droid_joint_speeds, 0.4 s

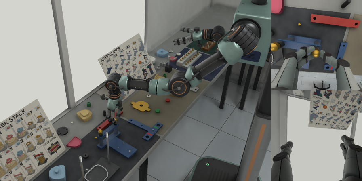R joints -30 9 138 0 -32 -89, 475 -245 1134, 97 4 -25, -7 99 -12, 126, tips 0 -75 146, 12 74 147, -12 74 147. L joints 39 15 49 12 -88 71, 597 383 918, 0 0 -100, -15 -99 0, 10, tips 0 14 145, 12 -13 146, -12 -13 146. Torso joints 867. Base. Camera -12 1476 2019, 33 -73 -59, -91 -41 0

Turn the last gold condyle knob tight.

[0.00, 0.00, 0.00, 0.00, 0.00, 0.00, 0.00, 0.000, 0.000, 0.000, 0.000, 0.000, 0.000, 0.000, 0.000, 0.000, -0.04, 0.01, 0.06, 0.01, -0.02, -2.02, 1.00, 0.000, -0.002, -0.002, 0.000, 0.006, 0.000, 0.000, 0.000, 0.000, 0.000, 0.000, 0.000, 0.000]
